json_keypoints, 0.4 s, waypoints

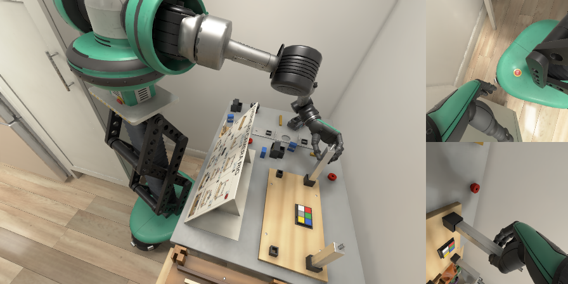R 279 -631 970, -87 -39 -29, 45 -88 -16, 19, tips 15 29 124, 21 64 126, 5 62 125, -13 59 122, -28 57 109. L 70 270 516, -64 5 -76, -74 23 64, 96, tips 15 12 123, 21 -106 124, 4 -106 125, -13 -107 122, -28 -104 102. Base. Camera -311 -604 1484, 54 44 -72, 65 -76 3
{"right": {"points": [384.1, -583.3, 1004.2, 270.6, -613.6, 973.0, 287.9, -647.6, 966.8], "thumb": [15.4, 29.3, 124.3], "index": [20.6, 63.8, 126.0], "middle": [4.6, 62.2, 125.4], "ring": [-12.7, 59.3, 121.7], "little": [-27.7, 57.5, 108.9]}, "left": {"points": [147.1, 263.9, 607.9, 27.2, 283.4, 553.2, 112.6, 257.1, 479.3], "thumb": [15.1, 12.1, 123.1], "index": [21.1, -105.7, 124.2], "middle": [4.0, -106.2, 125.3], "ring": [-12.5, -106.9, 121.6], "little": [-28.2, -104.4, 102.2]}, "base": [0.0, 0.0, 0.000]}

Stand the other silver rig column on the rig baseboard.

{"right": {"points": [383.6, -583.6, 998.0, 273.2, -619.8, 965.6, 283.7, -640.8, 962.0], "thumb": [18.6, 54.2, 115.3], "index": [20.7, 47.6, 120.4], "middle": [4.8, 58.1, 124.0], "ring": [-12.4, 56.8, 120.8]}, "left": {"points": [147.7, 265.2, 607.4, 27.1, 283.0, 553.4, 112.5, 257.6, 479.1], "thumb": [15.0, 12.0, 123.1], "index": [21.1, -105.6, 124.2], "middle": [3.9, -106.2, 125.3]}, "base": [0.0, 0.0, 0.001]}
